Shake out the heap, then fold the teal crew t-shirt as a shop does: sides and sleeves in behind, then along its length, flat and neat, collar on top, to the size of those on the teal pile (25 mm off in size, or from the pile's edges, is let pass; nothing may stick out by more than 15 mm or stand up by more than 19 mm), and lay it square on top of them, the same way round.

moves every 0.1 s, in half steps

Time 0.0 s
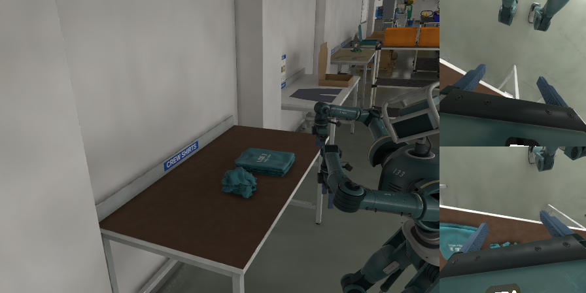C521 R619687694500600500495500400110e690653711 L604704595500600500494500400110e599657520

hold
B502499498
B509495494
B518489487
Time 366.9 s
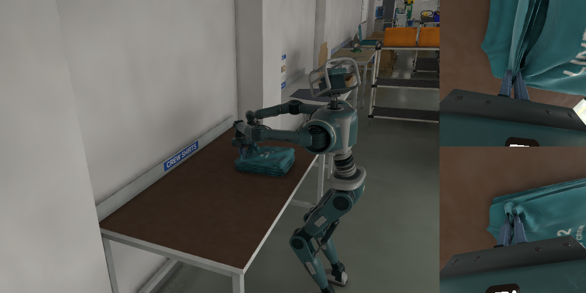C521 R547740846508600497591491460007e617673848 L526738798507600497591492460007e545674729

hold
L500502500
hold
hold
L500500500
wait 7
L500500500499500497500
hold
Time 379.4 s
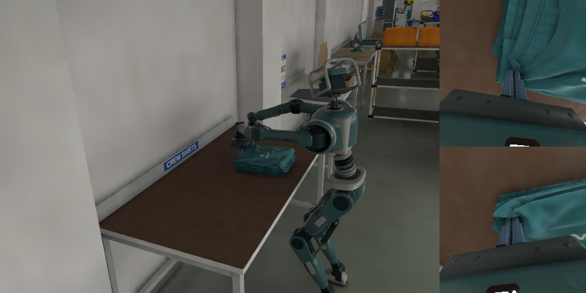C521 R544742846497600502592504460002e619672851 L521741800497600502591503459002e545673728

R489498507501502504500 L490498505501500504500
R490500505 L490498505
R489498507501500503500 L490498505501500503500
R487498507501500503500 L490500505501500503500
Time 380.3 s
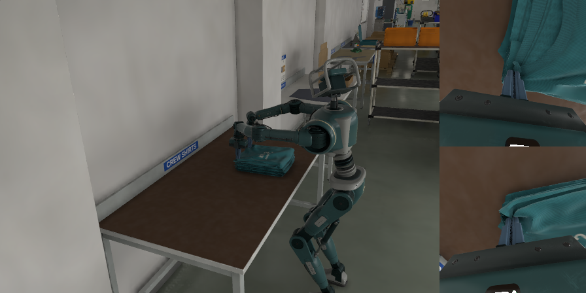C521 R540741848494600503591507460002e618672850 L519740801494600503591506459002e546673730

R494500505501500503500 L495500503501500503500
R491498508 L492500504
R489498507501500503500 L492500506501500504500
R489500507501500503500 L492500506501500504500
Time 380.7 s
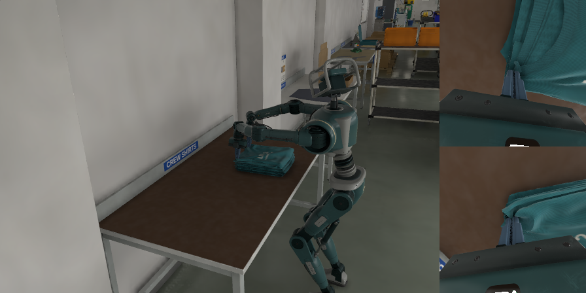C521 R539741850492600503591508460002e617673849 L517740802492600503591509459002e546673730

R487500507503500505500 L490498505503500503500
R489498509 L490498505503500503500
R489498507501500503500 L490498505
R489500507501500503500 L492500506501500504500
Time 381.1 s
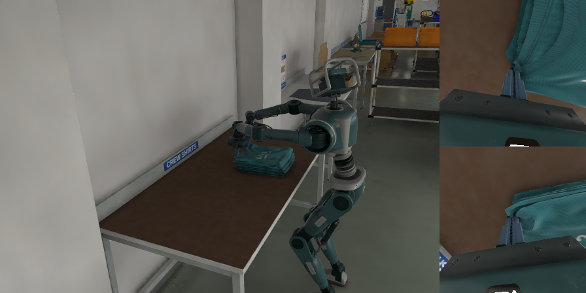C521 R537741851490599504591511460002e616673848 L515740803490599505591511459002e546673731

R494500506501500503500
hold
hold
hold
R500504500
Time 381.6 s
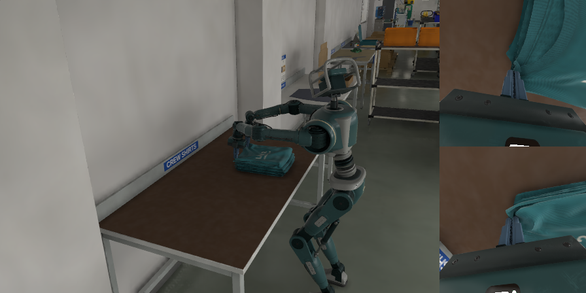C521 R536741852489599505591512460002e616673848 L515740804489599505591512459002e546673731

R501506498
R503508499
R503508499500500500510
R500506500500500500507
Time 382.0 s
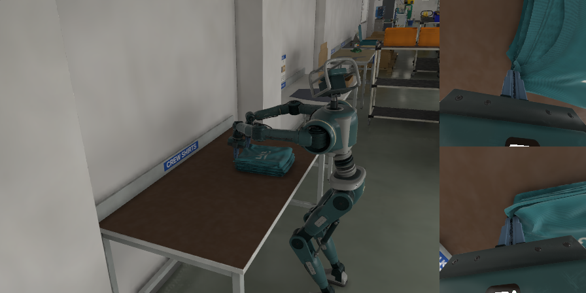C521 R536742851489599505591512460007e616673848 L515740804489599505591512459002e546673731

R495502503500500500512
R492500504
R493500502500500500511
R491500501
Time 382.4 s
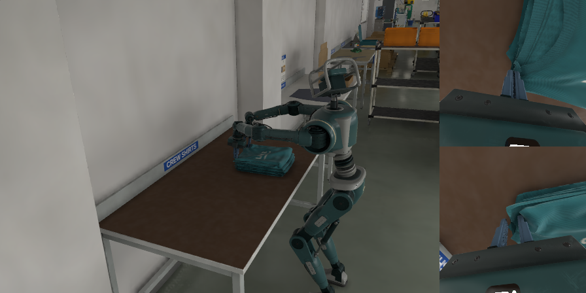C521 R535742852489599505591512460022e615674847 L515740804489599505591512459002e546673731

R491500503500500500508
R492500504
R492502504
hold
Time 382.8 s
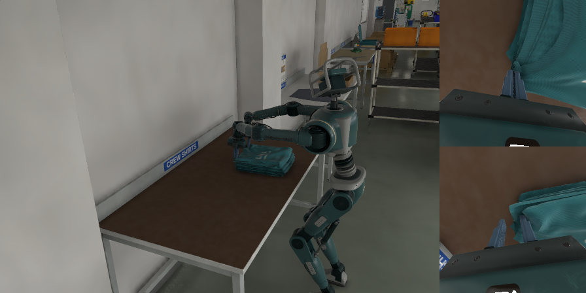C521 R533742853489599505591512460030e613675844 L515740804489599505591512459002e546673731

R497500501
hold
hold
R499494502
R497486501
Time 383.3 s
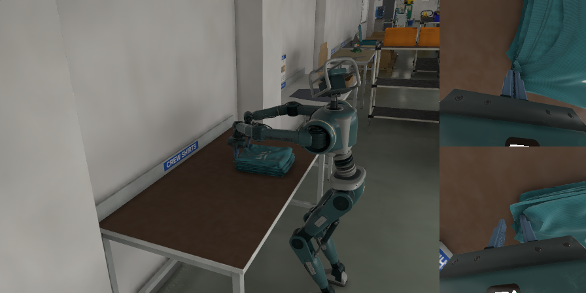C521 R533742853489599505591512460030e613674844 L515740804489599505591512459002e546673731

R497482501499500497500
R498484499
hold
hold
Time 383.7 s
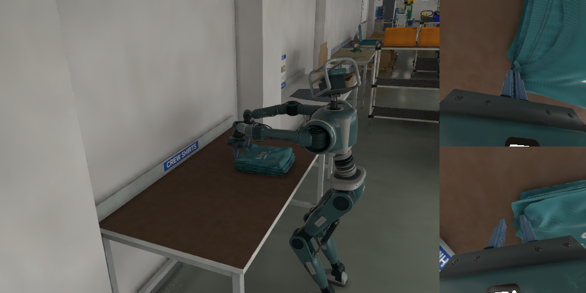C521 R533739853490599504591511460030e612673843 L515740804489599505591512459002e546673731

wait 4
R499500497
hold
R500500500
hold
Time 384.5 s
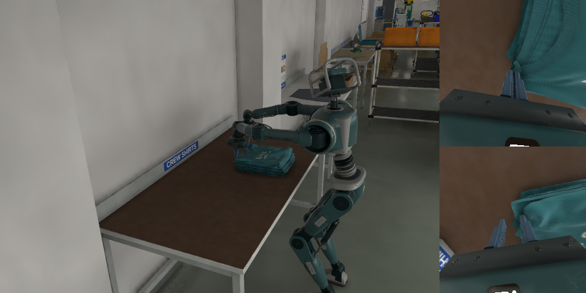C521 R533739853490599504591511460030e612673843 L515740804489599505591512459002e546673731

R502500501
R509498499499500496500
R519496500496500492500
R523494499497500491500
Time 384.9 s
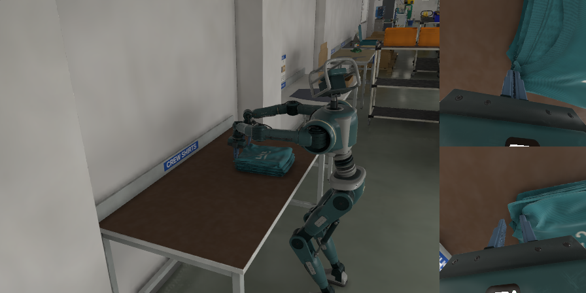C521 R535739853494600503591507460030e613673844 L515740804489599505591512459002e546673731

R523494499496500492497
R524494497497500491500
R523496499496500492500
R515498498497500495500
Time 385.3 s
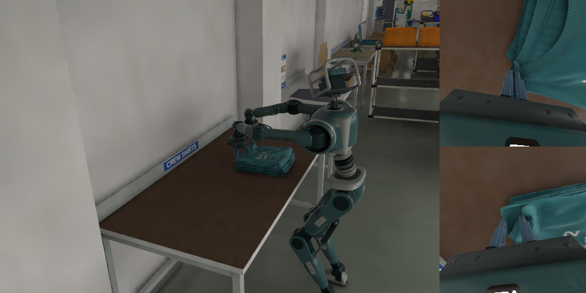C521 R540737852499600500591501459027e614672846 L515740804489599505591512459002e546673731

hold
hold
hold
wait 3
R496500492
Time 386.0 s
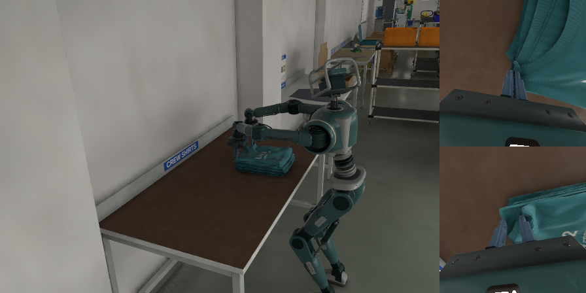C521 R540737852500600500591500459027e615672846 L515740804489599505591512459002e546673731

R494502486
R493502481
R493504481
R495506488
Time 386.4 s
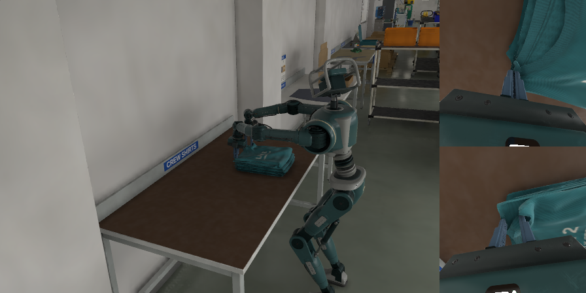C521 R539738849500600500591500459027e613672845 L515740804489599505591512459002e546673731

R497510495
R500512500
R500514500
R499514502
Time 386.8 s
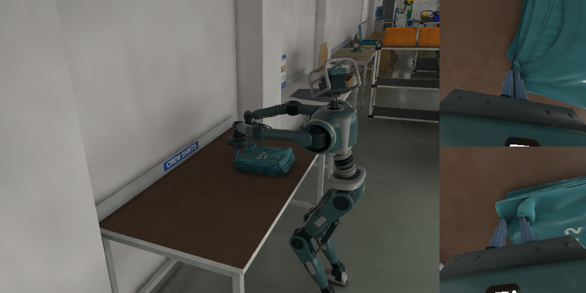C521 R539740848500600500591500459027e613673844 L515740804489599505591512459002e546673731

R499512502
hold
R500502500
hold
hold
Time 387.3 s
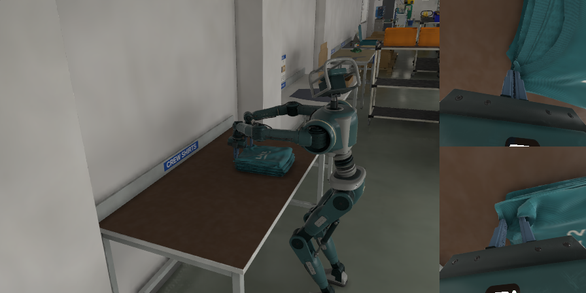C521 R539742848500600500591500460027e613674844 L515740804489599505591512459002e546673731

R500504500
R500508500500500500497
hold
R497504501500500500496
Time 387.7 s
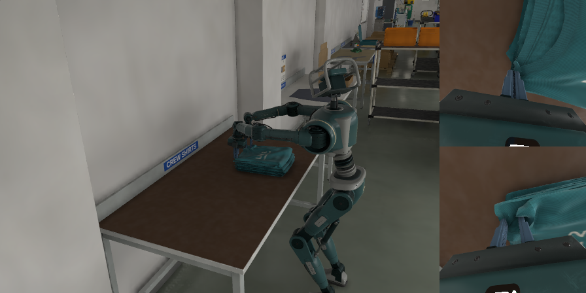C521 R539743848500600500591500460024e613675844 L515740804489599505591512459002e546673731

R495502503
R495502503500500500497
hold
R497502501500500500496
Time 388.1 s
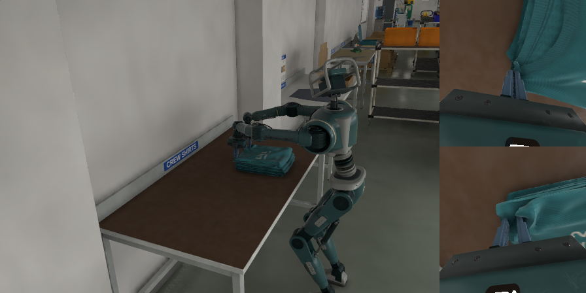C521 R538743849500600500591500459018e612675843 L515740804489599505591512459002e546673731

R495502503
hold
hold
hold
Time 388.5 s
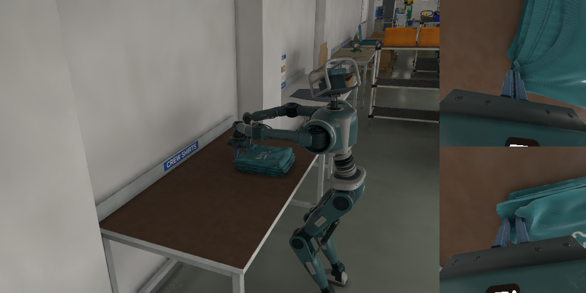C521 R537743849500600500591500459014e611675842 L515740804489599505591512459002e546673731

R500502500500500500497
R502502501500500500495
R503500499
R504500499500500500497
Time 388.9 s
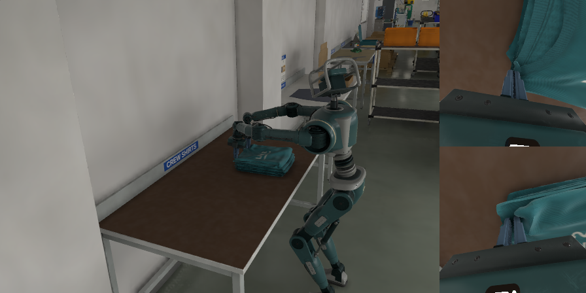C521 R538743849500600500591500460003e611675842 L515740804489599505591512459002e546673731

hold
R503500499
R503500499
R504500499
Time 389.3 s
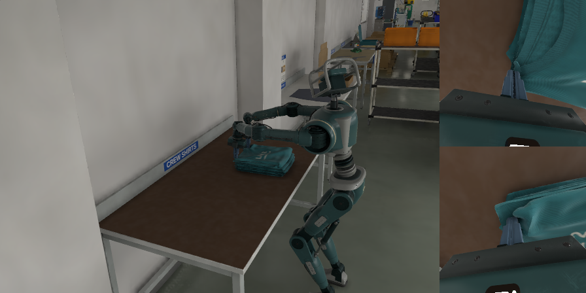C521 R538743849500600500591500459000e612675843 L515740804489599505591512459002e546673731

hold
hold
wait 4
R498496499501500503500
R497492501
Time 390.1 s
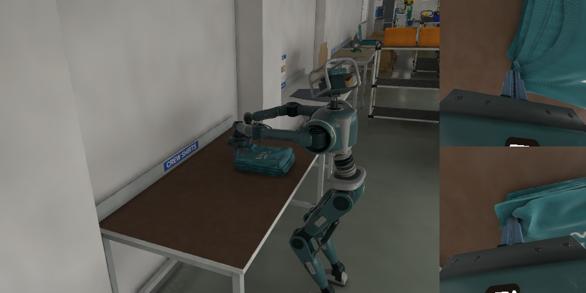C521 R539743848499600500591501460000e613675844 L515740804489599505591512459002e546673731

R496490505501500504500
R496490505503500505500
R497492501
hold
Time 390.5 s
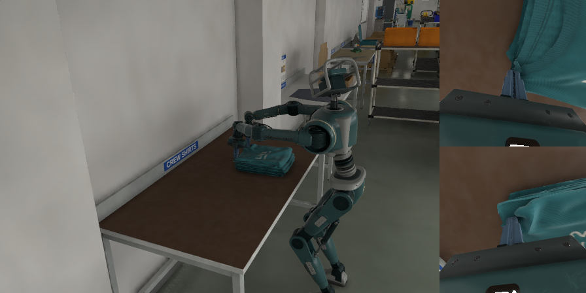C521 R538741849497600502591504460000e614674845 L515740804489599505591512459002e546673731

hold
hold
R497490503498500499510
R495476509499500497520
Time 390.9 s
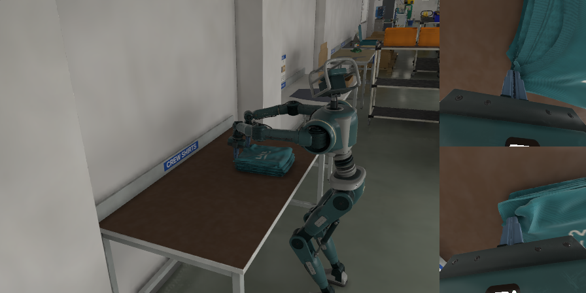C521 R538740850497600501591503459000e614673845 L515740804489599505591512459002e546673731

R493470510
R495472509499500497524
R508482507
R522494503499500497528
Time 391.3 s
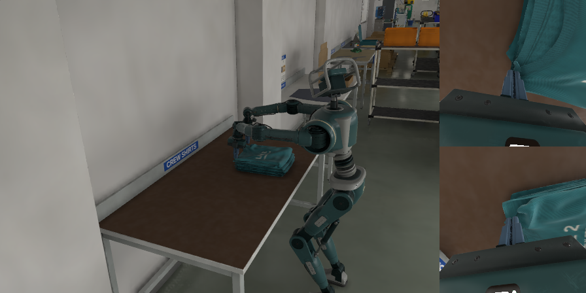C521 R538735851499600500591501460006e613671844 L515740804489599505591512459002e546673731

R530500503
R529500503499500497500
R518500502
hold
